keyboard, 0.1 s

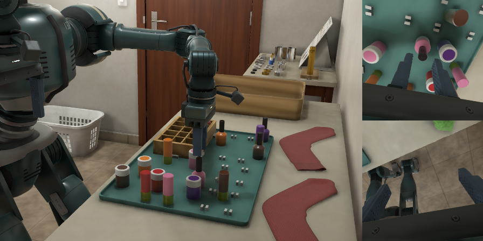R -289 251 695, 0 100 0, -46 0 -89, 110. L 52 409 954, 0 100 0, -30 0 -95, 32. Base. Camera 520, 1 33 94, 100 -2 0

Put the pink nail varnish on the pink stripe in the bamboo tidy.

L> f8
